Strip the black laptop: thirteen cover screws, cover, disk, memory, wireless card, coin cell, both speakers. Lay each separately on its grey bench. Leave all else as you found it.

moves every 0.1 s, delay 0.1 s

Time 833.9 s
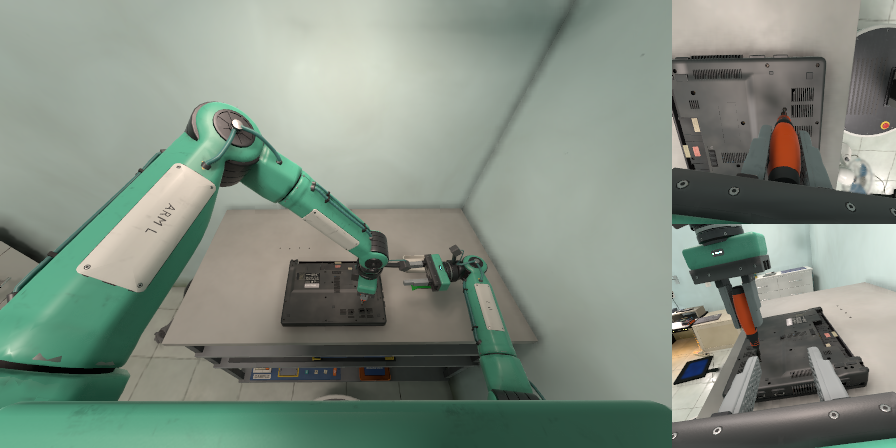C546 R554657349401512499499499600050e594647257 L523659332500600500481500402026e456538331 E500546

L499496499
L499492499
L499489499
L499489499
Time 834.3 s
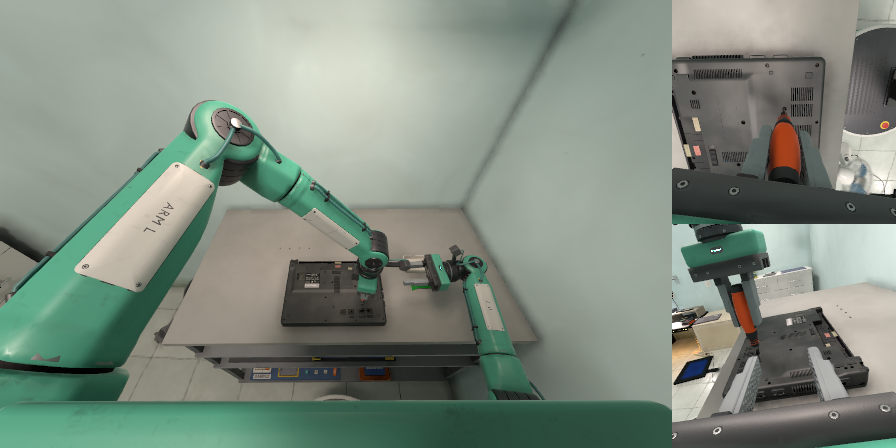C546 R554657349401512499499500600050e594647257 L522657332500600500481500402026e456536330 E500546

L499490499
L499492499
L499495499
hold
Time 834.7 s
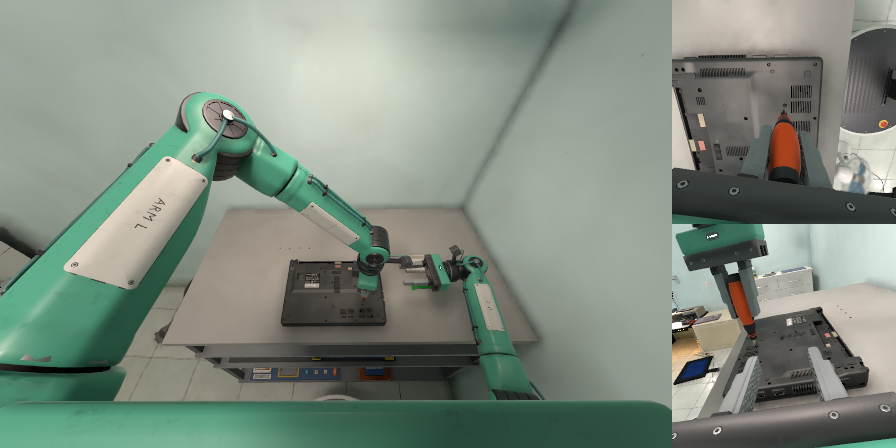C546 R554657349401512499499500600050e594647257 L523654332500600500481500402026e455534330 E500546

hold
L499505499500512500500e501507501
L499510498500525500500e498515503
L499512498500530500500e489526506
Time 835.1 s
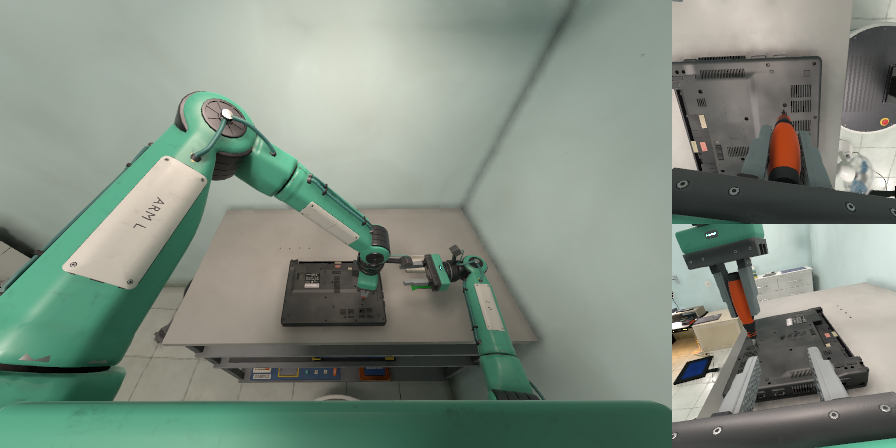C546 R554657349401512499499500600050e594647257 L522655332500600500469500405026e455537331 E500546

L498510499500528500500e487526506
L498509499500517500500e491521504
L499506499500510500500e492519503
L499505499500525500500
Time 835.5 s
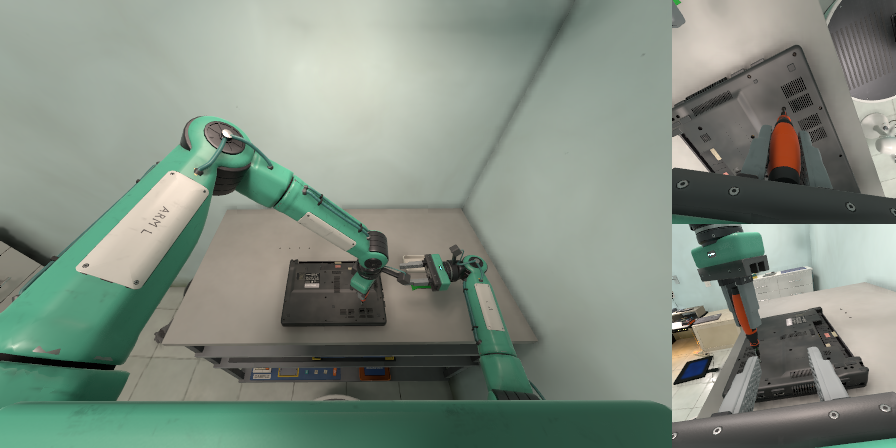C546 R554657349401512499499499600050e594647257 L523659332500600500440500420026e450545333 E500546

L499505499500547500500
L498505499500558500500e496510501
L498504499500552500500e500506500
Re500500502 L498505499500511500500e501504500
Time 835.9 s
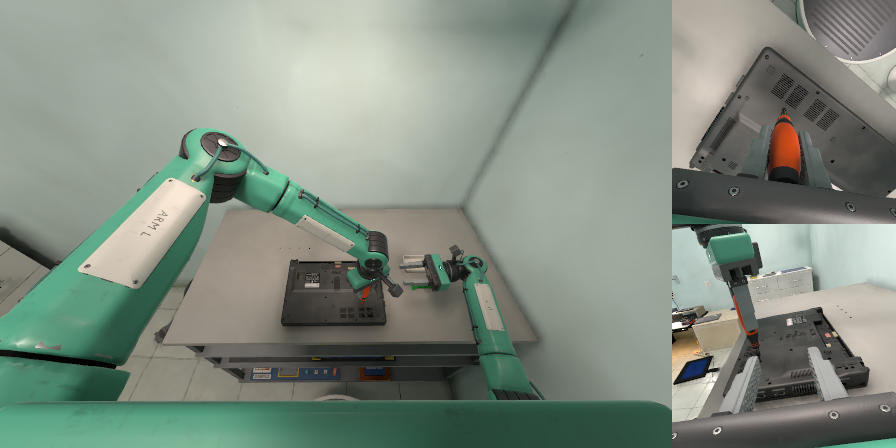C546 R554657349401512499499499600050e594648258 L523659332500600500403500474026e448548333 E500546

L499505499500466500500e503503500
L499505499500444500500e503502500
L499505499500442500500e503502500
L498505499500452500500e502502500
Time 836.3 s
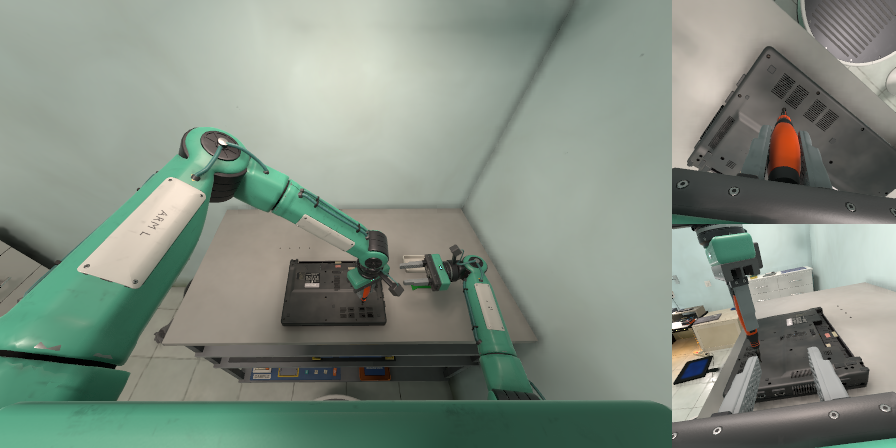C546 R555657349401512499499499600050e594647258 L523659332500600500424500435026e449547333 E500546

L498505499501465500500e502502500
L498505498501472500500e502503500
L499505498500473500500e514489497
L499504498500478500500e533469491
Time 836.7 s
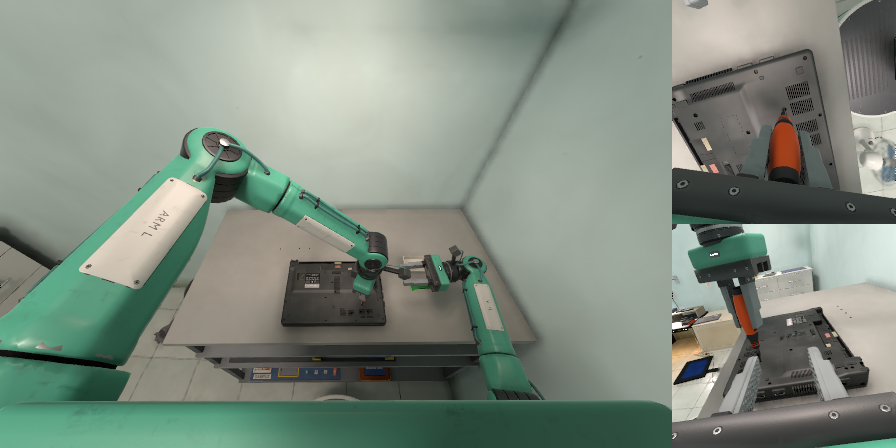C546 R555658349401512499499499600050e594647258 L523660332500600500466500406026e451545333 E500546

L499502499500488500500e528471491
L499500499
Le498503501
L498498499
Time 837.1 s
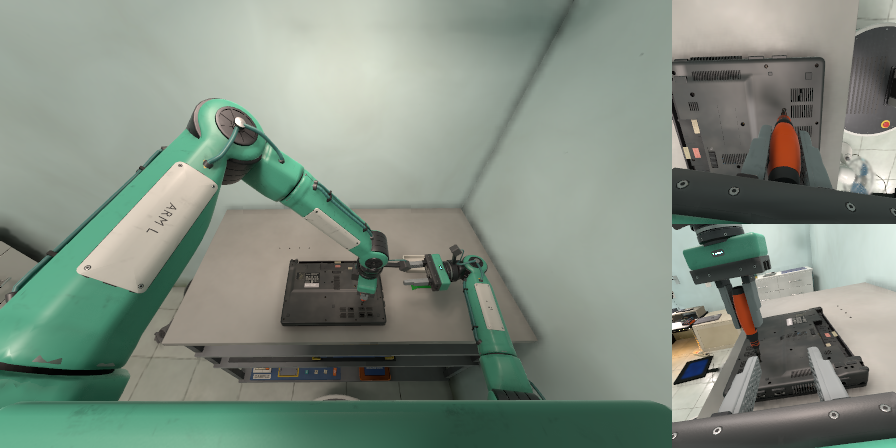C546 R554657349401512499499500600050e594647258 L522659332499600500480500402026e457537330 E500546

L498494499500499500500e494504502
L499490499
L499490498
L499490499
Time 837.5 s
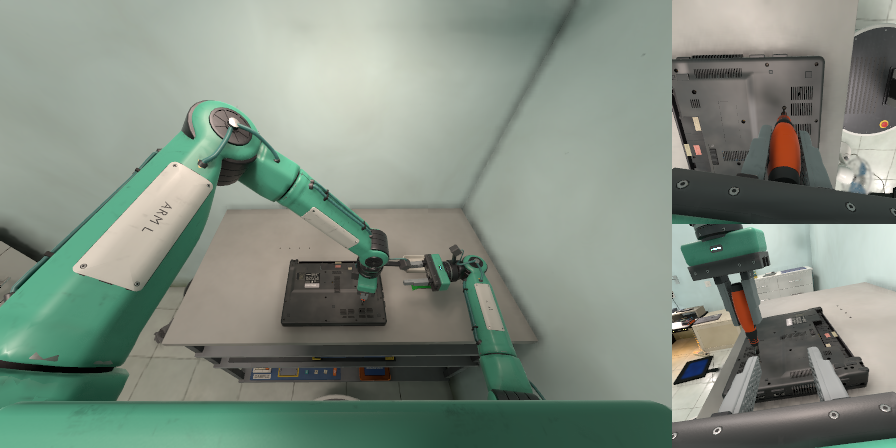C546 R554657349401512499499500600050e594647257 L522656332500600500481500402026e455536330 E500546

L499491499
L499493499
L499496499
hold
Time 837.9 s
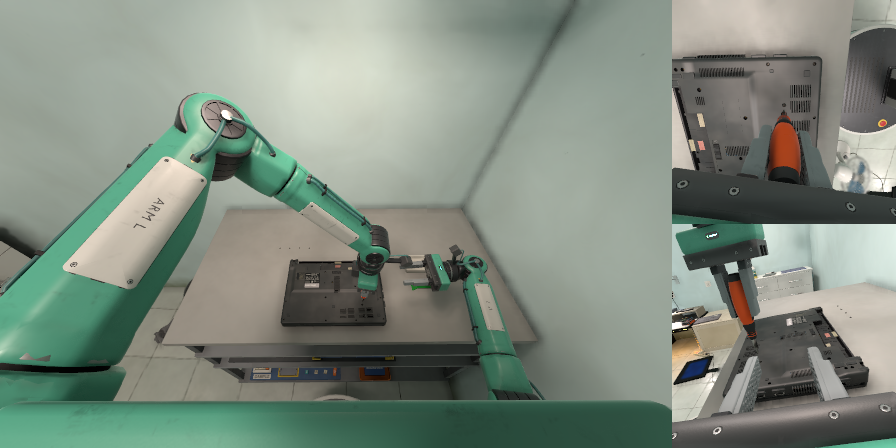C546 R554657349401512499499500600050e594647257 L522653332500600500481500402026e454534330 E500546

hold
L499505499
L499510499
L499511498
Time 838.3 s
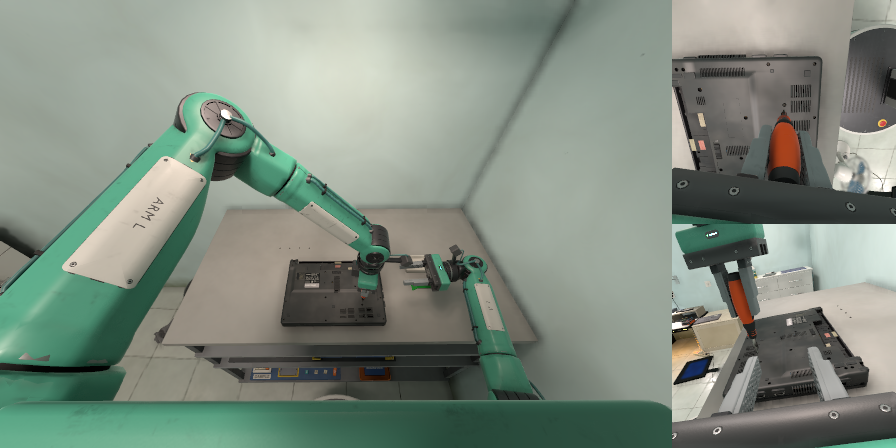C546 R554657349401512499499499600050e594647257 L522655332499600500481499402026e455536331 E500546

L499509499e505506500
L500506499
L500503499
hold
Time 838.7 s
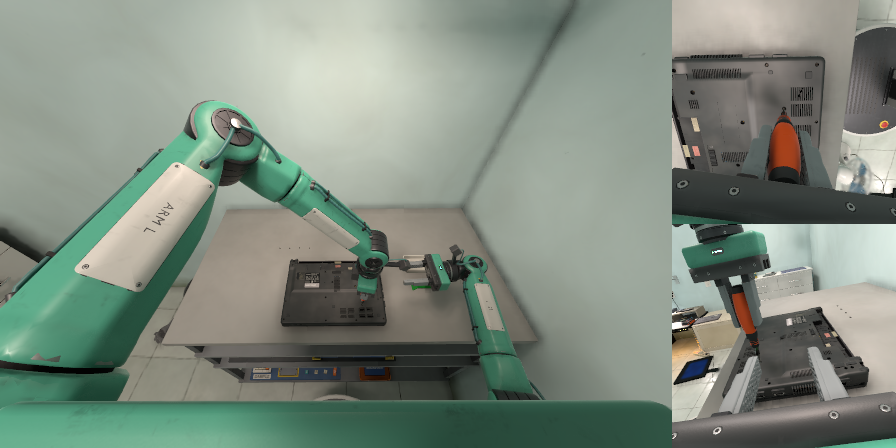C546 R554657349401512499499500600050e594647257 L523659332500600500481499402026e456538330 E500546

hold
L499496499
L499491499
L499489499
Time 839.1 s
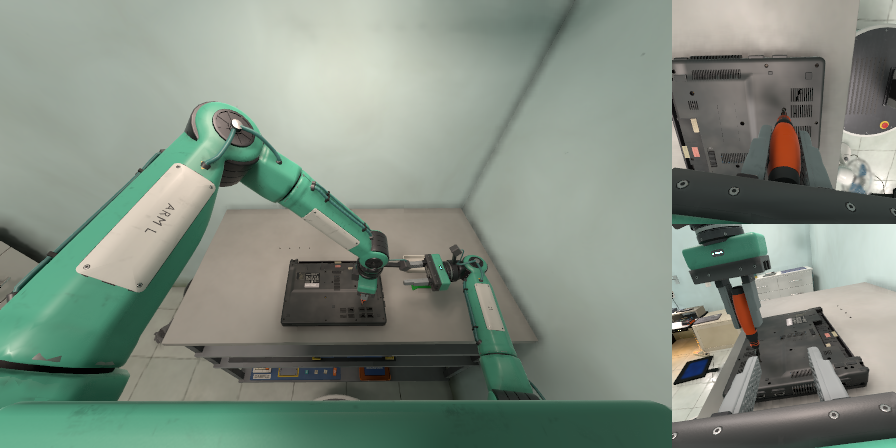C546 R554657349401512499499500600050e594647257 L523658332500600500481499402026e456537330 E500546

L499489499
L499491499
L499492499
hold
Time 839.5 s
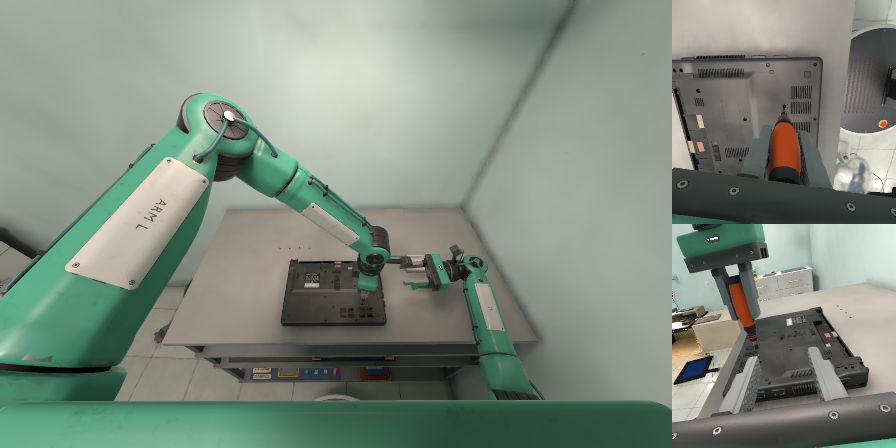C546 R554657349401512499499499600050e594647257 L523654332500600500481500402026e455534330 E500546

hold
hold
L492497504502509500500
L484495511504521501500e491493500
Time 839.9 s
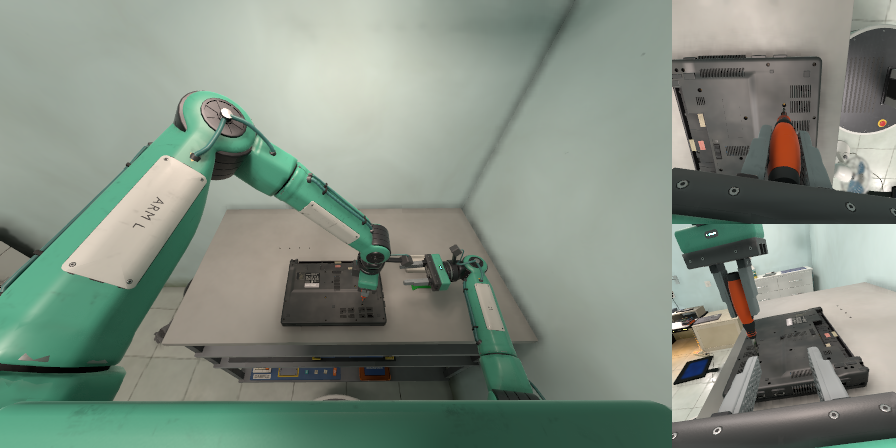C546 R554657349401512499499500600050e594647257 L522653332500600500480500402026e454534330 E500546

L475495519506535503500e479500503
L468497524507545506500e459519508
L464500527508549507500e450527508
L461501529508551507500e449524504
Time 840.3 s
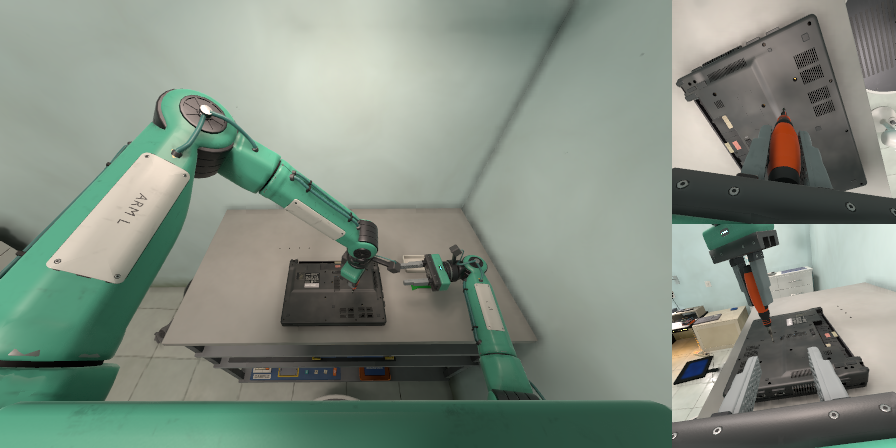C546 R554657349401512499499499600050e594647257 L511652341496599510431505428026e438538332 E500546

L462500527508550507500e453518500
L462500527508551509500e456511497
L463501527508550512500e462514496
L464501528508549515500e465514495
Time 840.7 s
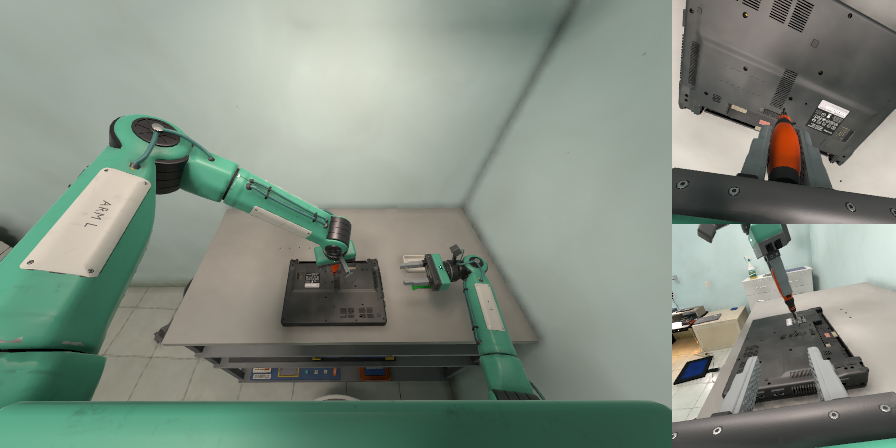C546 R555656349401512499499500600050e594647257 L495652353498597524400499496026e420544331 E500546

L464501527508548516500e469513494
L463502528509549517500e467513492
L463504527509547517500e465516490
L465507525508543517500e464521488
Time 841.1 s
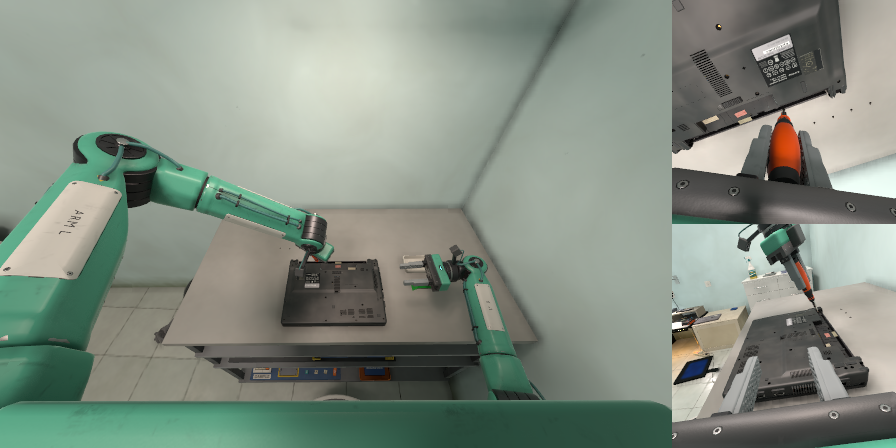C546 R555657349401512499499499600050e594647257 L480654366497593537425473560026e405551327 E500546

L471516521506535515500e475525490
L479525517505526512500e487527494
L486524512504518508500e495520497
L491518507503511505500e499511499
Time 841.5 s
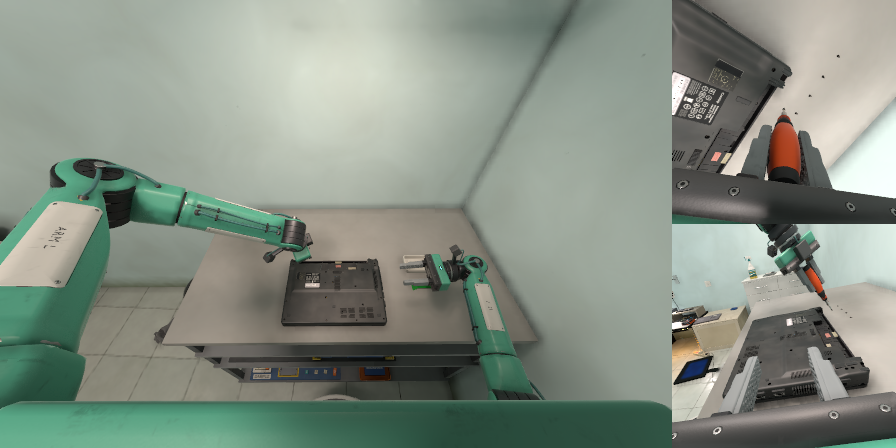C546 R555657349401512499499500600050e595647257 L469662375499589546467456584026e397560324 E500546

L496510502501506503500e503506501
L499506498
L500503497
L500502497
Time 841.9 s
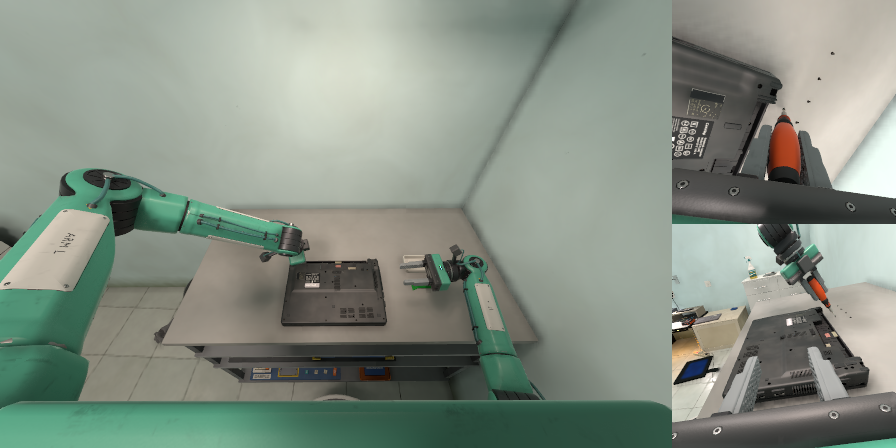C546 R555656349401512499499500600050e595647257 L467667376500588547476454586026e398562324 E500546

L500501496
L500502495
L499500496
L499498495
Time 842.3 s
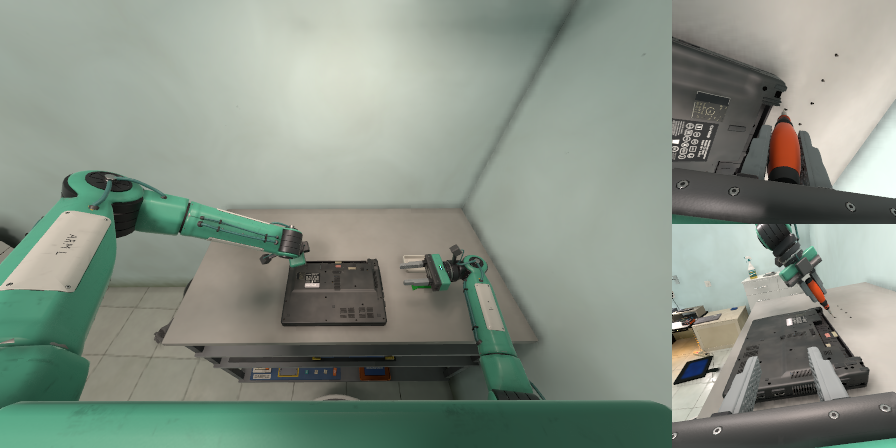C546 R555657349401512499499500600050e595647257 L467668374500588547475454586026e397562324 E500546

L500494494
L500490493
L500485495
L500481496
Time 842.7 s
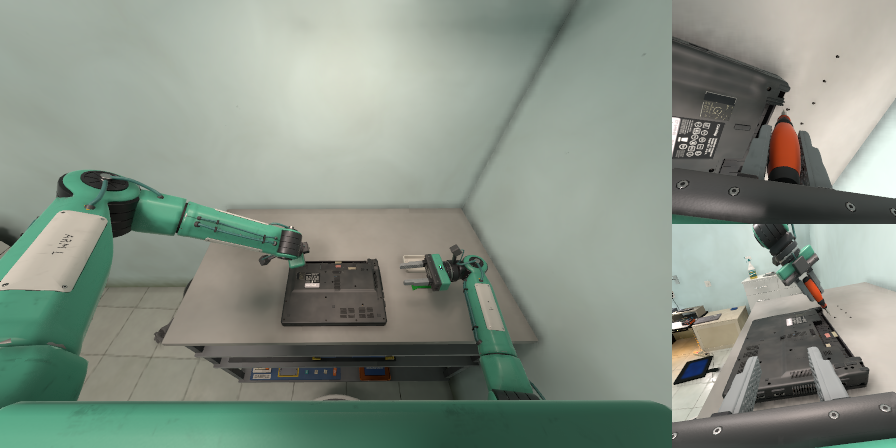C546 R555656349401512499499499600050e595647257 L467665372500588547475454586026e396560323 E500546

L500479498
L500481498
L500488500
L500496499
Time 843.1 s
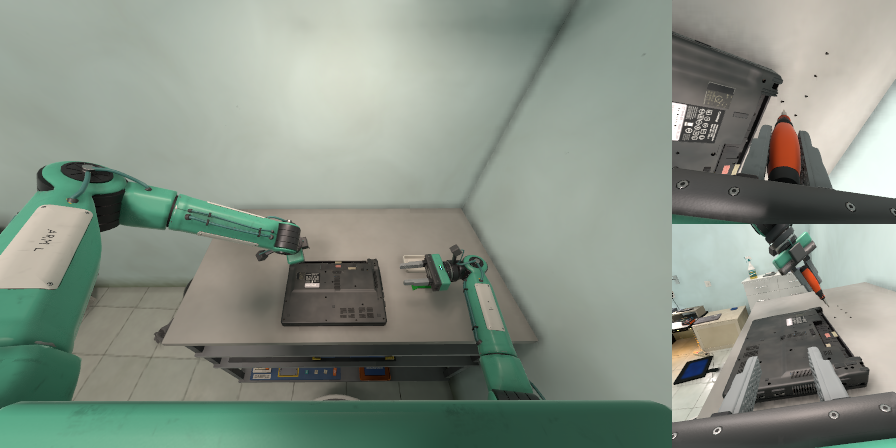C546 R555657349401512499499499600050e595647257 L467657372500588547475454585026e394556323 E500546

hold
hold
hold
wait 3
L508498494499510504500
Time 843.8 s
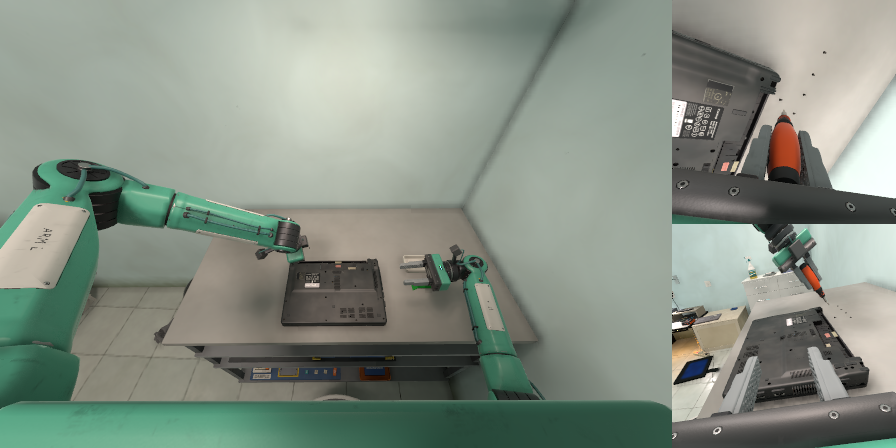C546 R555656349401512499499499600050e595647257 L467657372500588547475454585026e394556323 E500546

L517497489497522509500e510496505
L528496485496535514500e519495509
Re500498503 L536497481494545518500e527494511
L541497479493549520500
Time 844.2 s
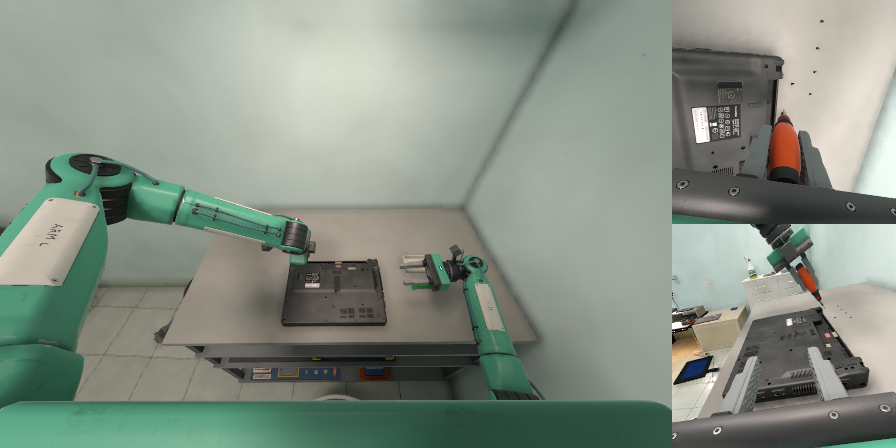C546 R555657349401512499499499600050e595647257 L479657366503591540527460588026e402554326 E500546

L542497478493550520500e544488514
L544496478493551520500e545493512
L543497478493550519500
L541497478494552515500
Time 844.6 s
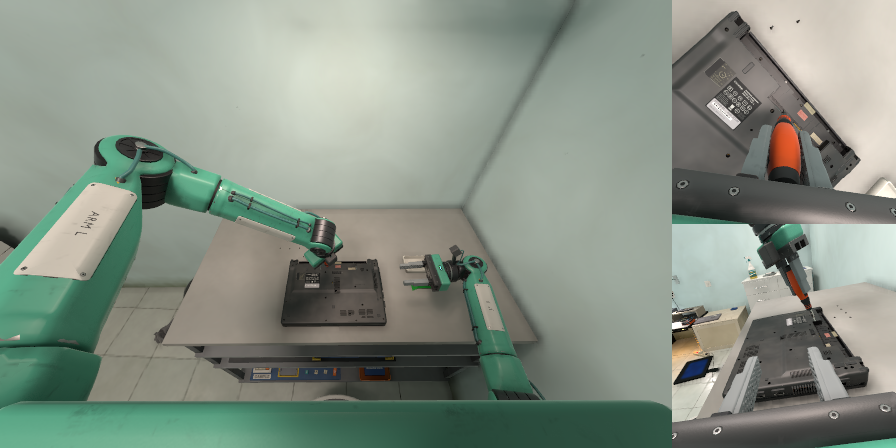C546 R555657349401512499499500600050e594647257 L497656357501596528588486545026e421548332 E500546

L541496479494554512500
L540498479493554510500
L540498479493554509500e537502502
Re500499502 L542498479493554508500e537504500
